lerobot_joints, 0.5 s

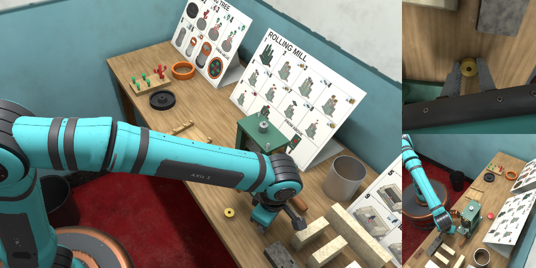R joints 34 8 105 0 66 -135, 607 -363 16, 0 0 -100, -98 -19 0, 26. Camera 226 -553 800, 43 53 -73, 77 -64 0
{"j1.pos": 33.6, "j2.pos": 8.4, "j3.pos": 105.4, "j4.pos": 0.1, "j5.pos": 65.9, "j6.pos": -134.8, "grip.pos": 24}

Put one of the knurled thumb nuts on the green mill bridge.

{"j1.pos": 33.4, "j2.pos": 7.2, "j3.pos": 102.0, "j4.pos": 0.1, "j5.pos": 70.4, "j6.pos": -135.9, "grip.pos": 0}
